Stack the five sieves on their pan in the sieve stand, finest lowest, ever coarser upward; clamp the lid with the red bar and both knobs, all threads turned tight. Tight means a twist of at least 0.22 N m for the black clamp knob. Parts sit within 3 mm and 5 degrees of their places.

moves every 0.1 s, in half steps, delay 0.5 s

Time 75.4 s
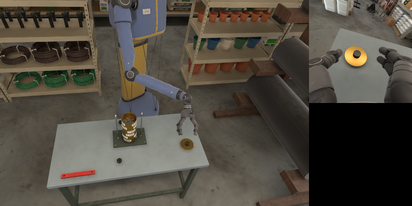C546 R588808475504552415405477481093t500442677i515558678m485557678e473762583

R503522486t500512500i500488500m500488500
R503518490t500512500i500487500m500487500
R501514493t500512500i500487500m500487500
R500510494t500512500i500488500m500493500
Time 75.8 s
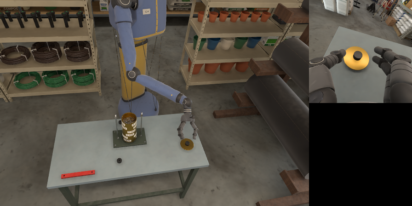C546 R589815470504552415405477481074t500448677i515545678m485544678e477761584

R501506497t500512500i500494500m500494500
R502504499t500505500i500499499m500498499
R503502501t500505498i500495498m500492498
R501502502t500512495i500488496m500486495
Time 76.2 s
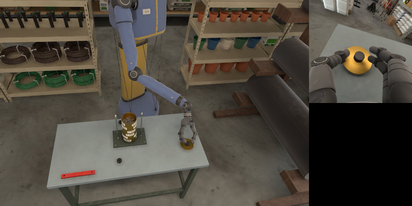C546 R589820466504552415405477481046t500461677i515530679m485529678e480761585

Rt500520492i500482494m500479493
Rt500520492i500485494m500479492
Rt500520492i500489496m500477492
R498502501t500518493i500496499
